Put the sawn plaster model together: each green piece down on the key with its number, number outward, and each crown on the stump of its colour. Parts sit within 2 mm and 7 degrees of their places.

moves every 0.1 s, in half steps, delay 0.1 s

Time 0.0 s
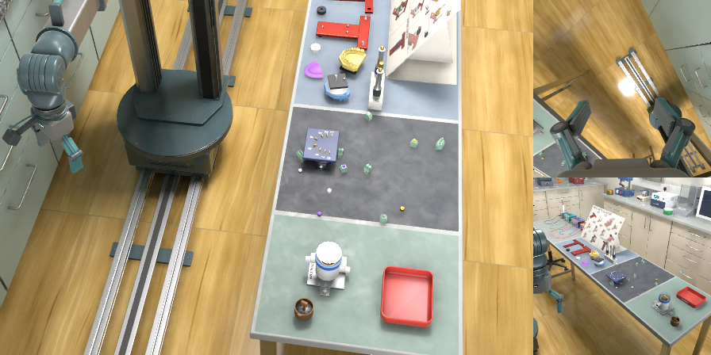C553 R390812493494599491425501566096e395761522

hold
B504500500
B515500500
B529500500
B542500500
B552500500
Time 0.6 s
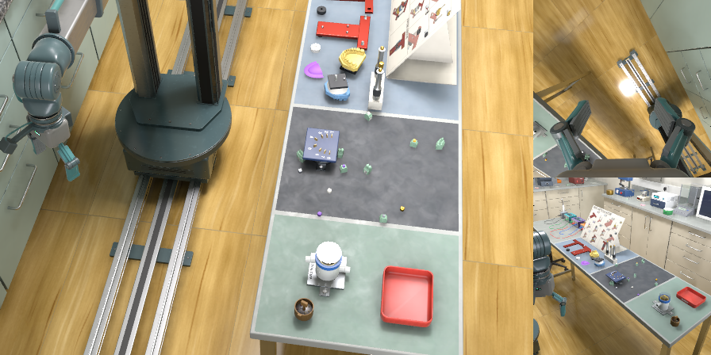C553 R388812482494599491425501566096e394761511

B558500500
B559500500
B556499500
B550499500
B540501500
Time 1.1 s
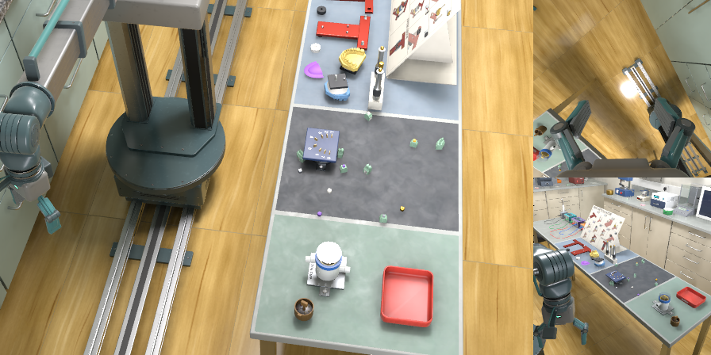C553 R384812453494599491425501566096e390761486

B527500500
B512499500
hold
hold
hold
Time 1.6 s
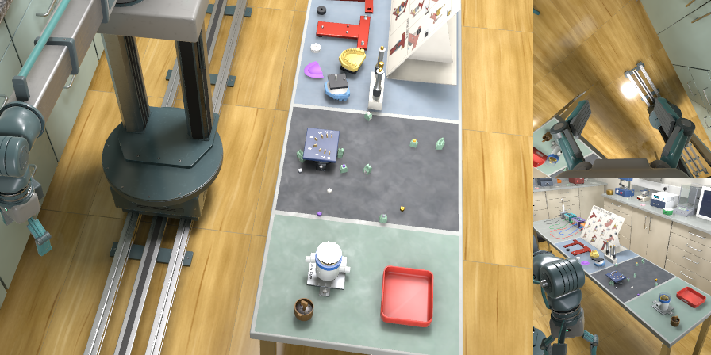C553 R383812444494599491425501566096e388761473

hold
hold
hold
R511504509499504499500
R528508520499508496500
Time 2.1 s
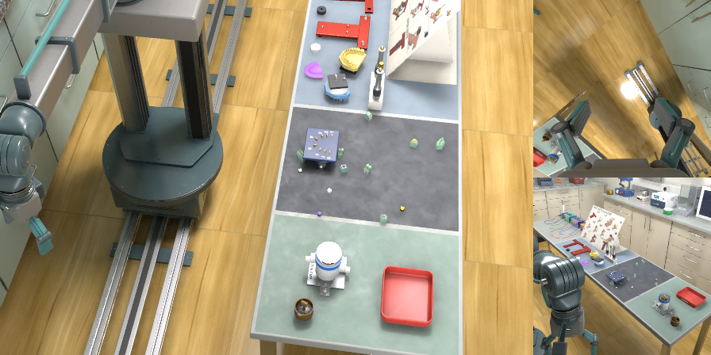C553 R383812444494599491425501566096e388761473

R554514539496516493500
R577520554495522489500
R592524564493528487500
R600526570493530484500
R606528576493532484500
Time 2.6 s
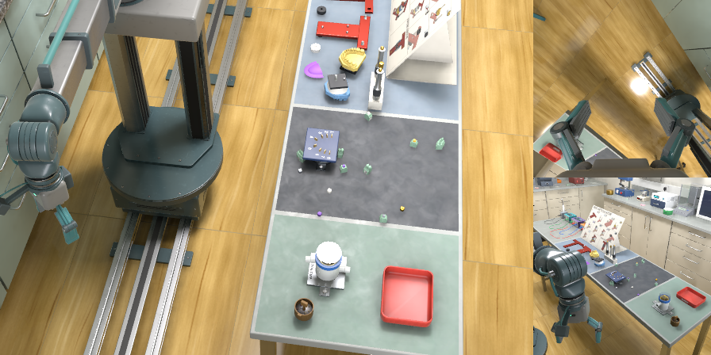C553 R397816454499599488436509576096e396764483

R606528576495532483500
R607528577495532483500
R606528576496532482500
R606530576496532482500
R606530576498530480500
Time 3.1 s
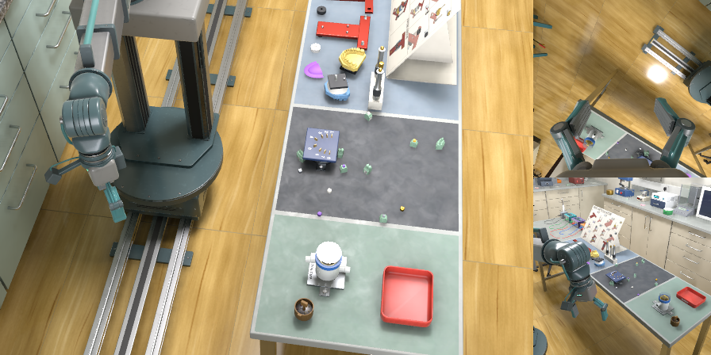C553 R421822471508598483459519589096e413771503

R606528576498530480500
R606526576498530480500
R606526576499530482500
R607528574500530480500
R607528574500530480500
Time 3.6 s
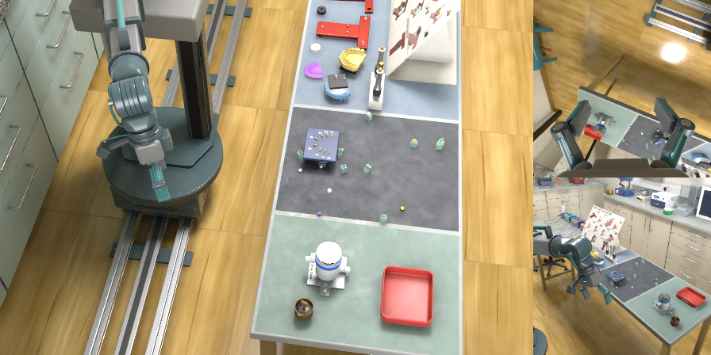C553 R445828488517596478484525595096e428778523

R606528576502530479500
R606528576502530479500
R606528576502530479500
R606528576502530479500
R606528576502530479500
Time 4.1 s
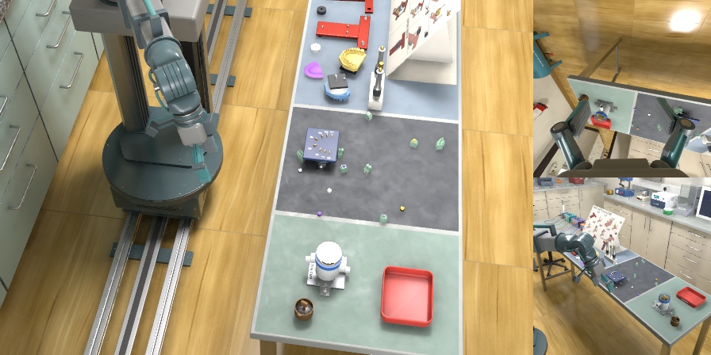C553 R469835504526593473511525596096e444785541

R606528576503530477500
R606526576503528477500
R606526576505528476500
R605528577505528476500
R606528576505528476500
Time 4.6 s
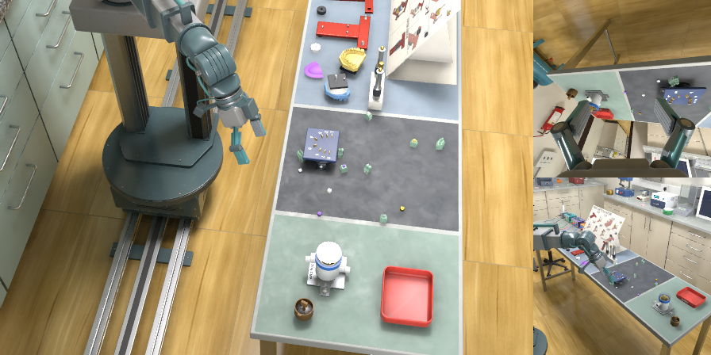C553 R495841523536588468538518591096e462794562

R606528576508528476500
R606528576508526476500
R606526576508526476500
R606526576508526476500
R606526576509526475500
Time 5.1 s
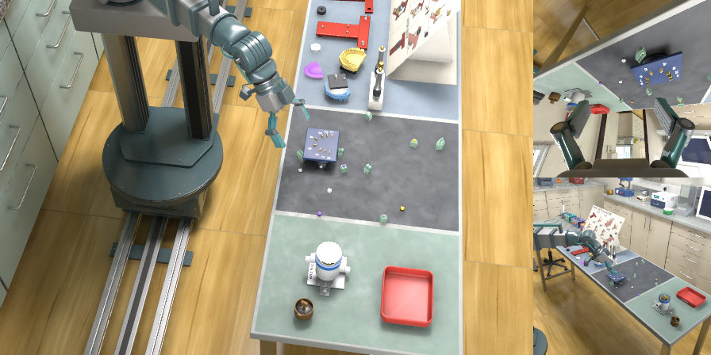C553 R516847538543583464557506582096e474800576

R600526573509524475500
R592524567509522478500
R573518552506516483500
R553514538504512487500
R528508520503506492500
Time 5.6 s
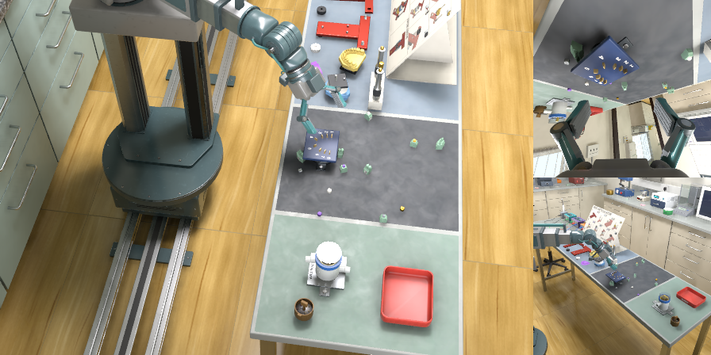C553 R536852553549578461570492571096e488807590

hold
hold
hold
R500502486501498504500
R499502470500494508500
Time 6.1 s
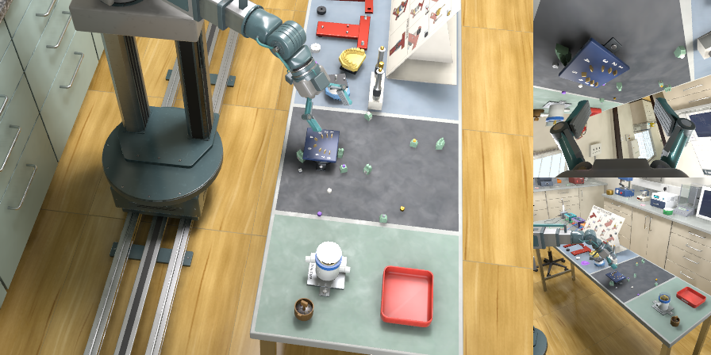C553 R539853554551577461571489570096e490809592

R498506441502490517500
R497508416505486523500
R499510392507482527500
R499512381506478530500
R498512377508478531500
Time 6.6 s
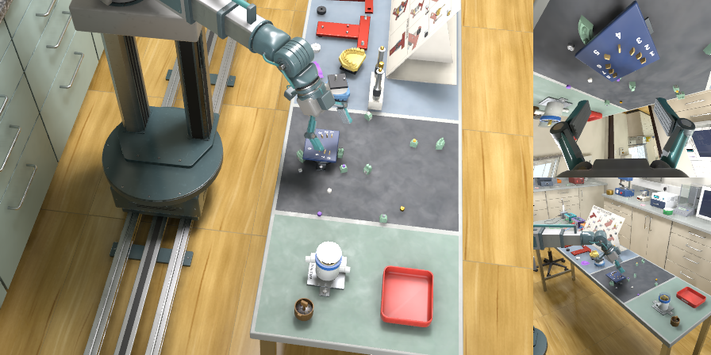C553 R538855535541586469563498577096e497806570

R498514383508478531500
R496516398508482526500
R496518418507484521500
R498518449504490513500
R499516473
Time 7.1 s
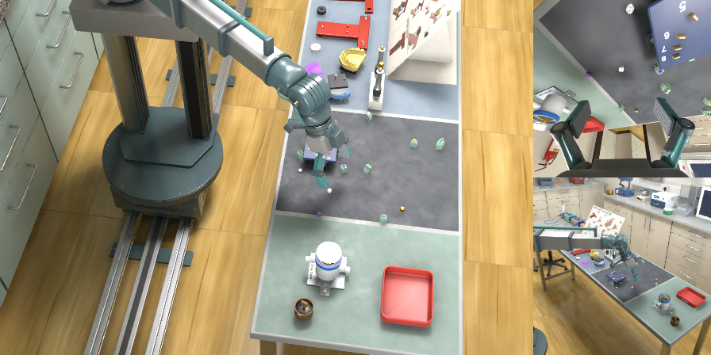C553 R538858515528593478552504585096e505805548

R500512492500498503500
hold
hold
hold
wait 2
R504500507504508501460
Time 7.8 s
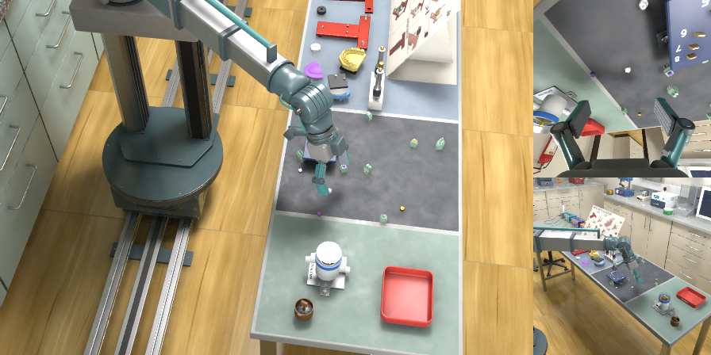C553 R538860513527594479551505586096e506806544

R507502516511520503460
R514506531520538506460
R520510544527552510460
R526514556531566515460
R527516563532572519467
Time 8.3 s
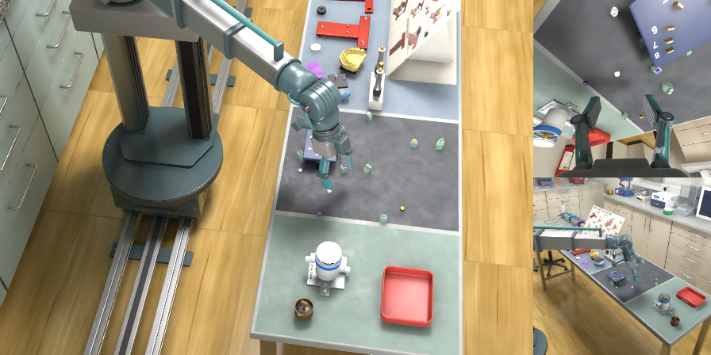C553 R540861518520597484567498575062e511806545

R526518561528572520500
R522520554524564522500
R516520537515546516500
R509520521508528509500
hold
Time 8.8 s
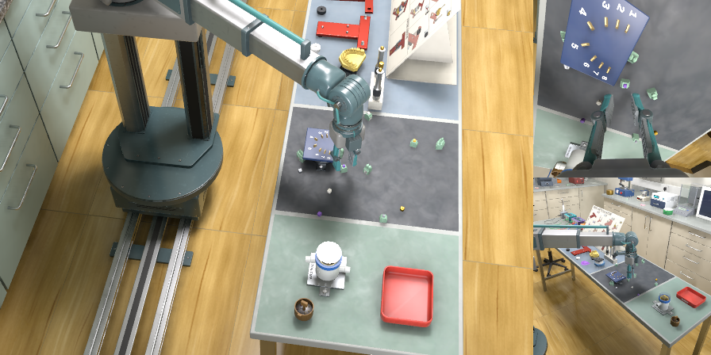C553 R545865530501600498594499533029e526808548

hold
hold
hold
R501504499503506500500
R500510497503512500500
R500520497500514500500
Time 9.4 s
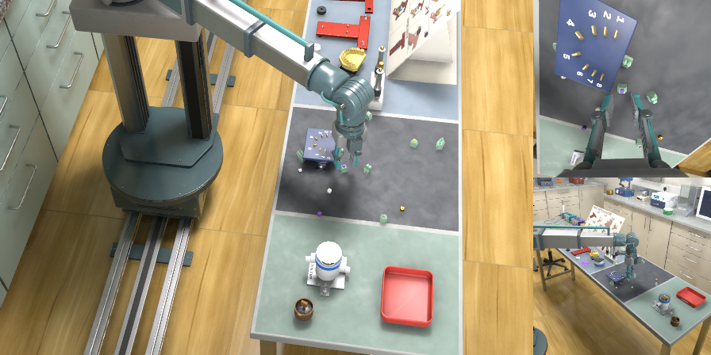C553 R546866531500600500596500527029e527809548

R500526497500512500500
R501530499
R501530499
R500524500
R500516500
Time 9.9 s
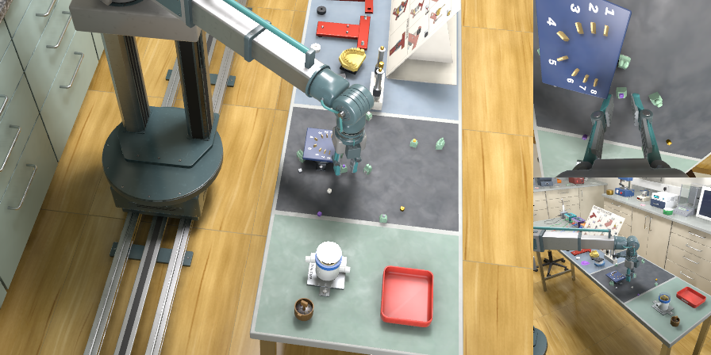C553 R546872530500600500598500520029e528814547

R500508500
R500504500
hold
R500500500500500500487
hold
hold
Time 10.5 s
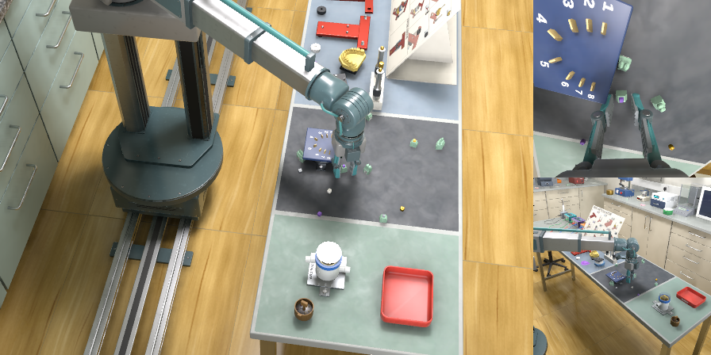C553 R546874531500600500598500520029e527816547

hold
hold
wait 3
R500492500
R500478500
R500456500
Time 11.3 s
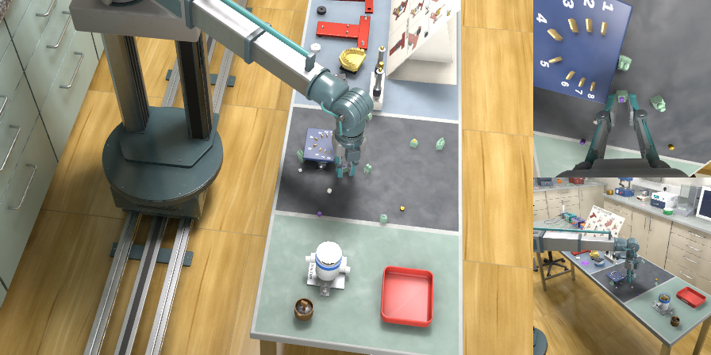C553 R546874530500600500598500520017e528815547

R499438501500502500500
R499422504500508500500
R497414508500518500500
R493422518500544500500
R485440531500570500500
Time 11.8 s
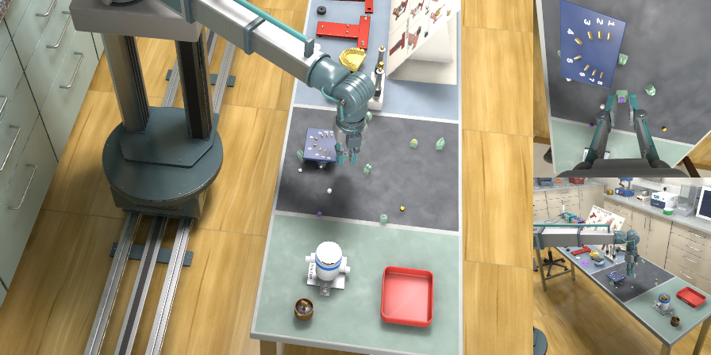C553 R546860531500600500599500515017e527803548

R482468539500590500500
R481490543500598500500
R481508543500602500500
R481516543500604500500
R481518543500604500500
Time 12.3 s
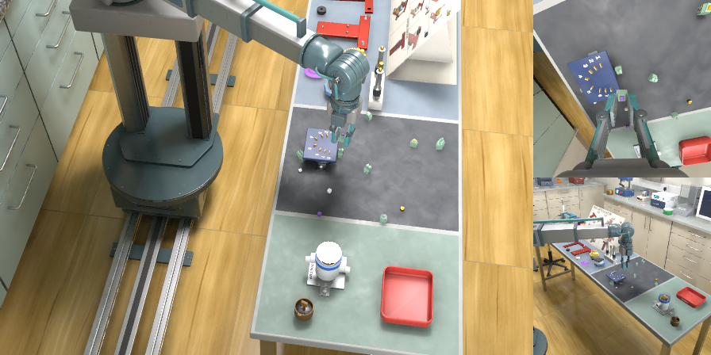C553 R542853539500600500588500453017e523797555

R481518543500604500500
R479520542500604500500
R479520542500602500500
R481524541500594500500
R484524535500582500500
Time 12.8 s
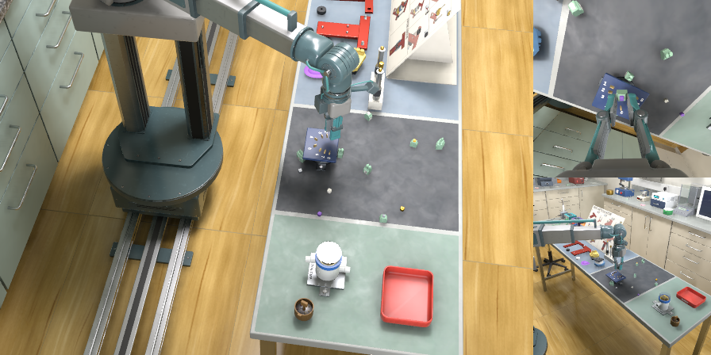C553 R538857549500600500528500404017e518801565

R490524524500554500500
R496520510500528500500
hold
hold
hold
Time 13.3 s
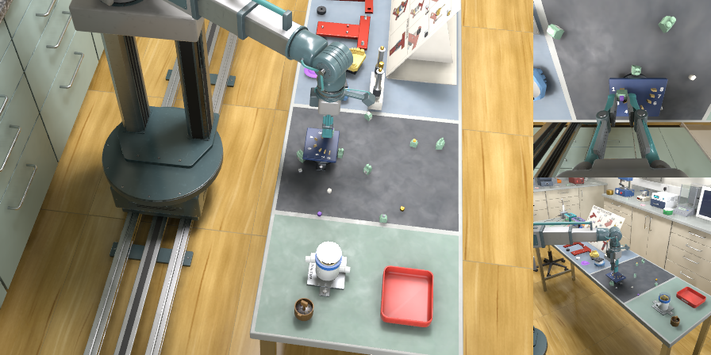C553 R535862553500600500489500401017e516805569

hold
R500498500500496503500
R500498500501494504500
R500498500501496504500
R500502500
R500506500
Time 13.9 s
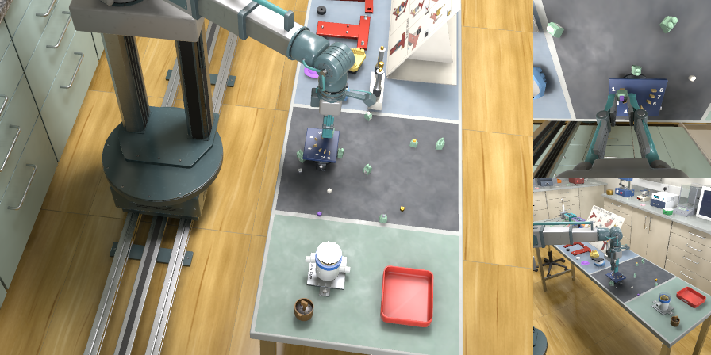C553 R536862553498600500492500400017e517805569

R500510500
R500514500
R500516500
R500516500
R500512500
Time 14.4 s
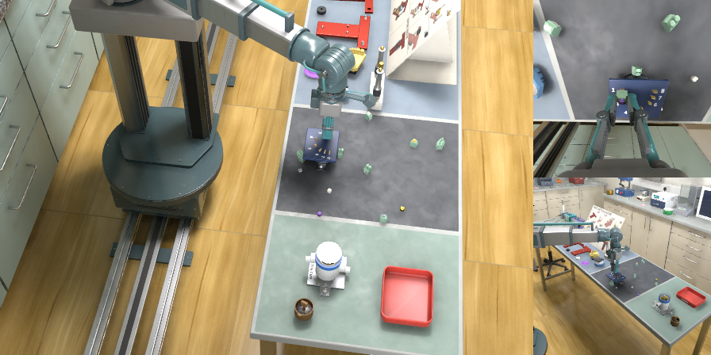C553 R535863553498600500491500400017e517806569

hold
hold
hold
R500504500501500501506
hold
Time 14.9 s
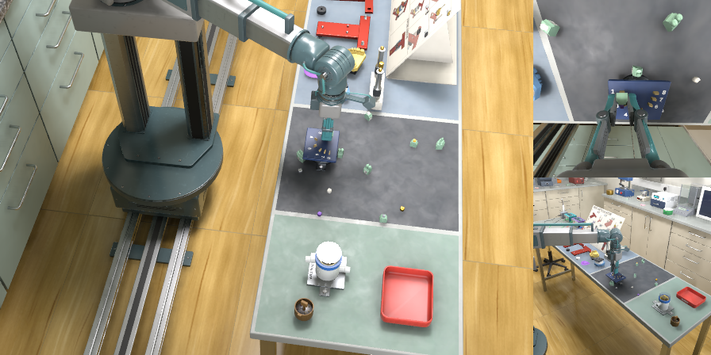C553 R535864553498600500491500400017e517807569

hold
hold
R500500500
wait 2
R500498500499500493505
R503496500496500484500
